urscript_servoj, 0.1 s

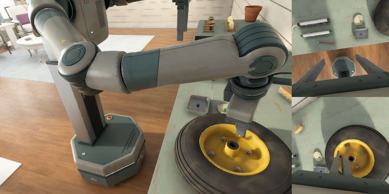R joints 72 41 -52 55 -100 90 -152, 779 -419 112, 16 30 -94, -31 -89 -34, 10. L joints 93 13 -74 98 95 -106 86, 557 -15 252, 0 0 -100, 0 -100 0, 128. Torso joints 694. Camera 657 -816 469, -28 77 -57, 95 30 -7
servoj([1.2549, 0.7209, -0.9115, 0.9590, -1.7430, 1.5742, -2.6532]) # right
rq_move(236) # right
servoj([1.6160, 0.2270, -1.2904, 1.7034, 1.6527, -1.8527, 1.4960]) # left
rq_move(0) # left
set_torso([0.694])

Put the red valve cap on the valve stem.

servoj([1.2368, 0.7112, -0.8924, 0.9560, -1.7616, 1.5702, -2.6560]) # right
rq_move(240) # right
servoj([1.6150, 0.2272, -1.2910, 1.7046, 1.6518, -1.8520, 1.4967]) # left
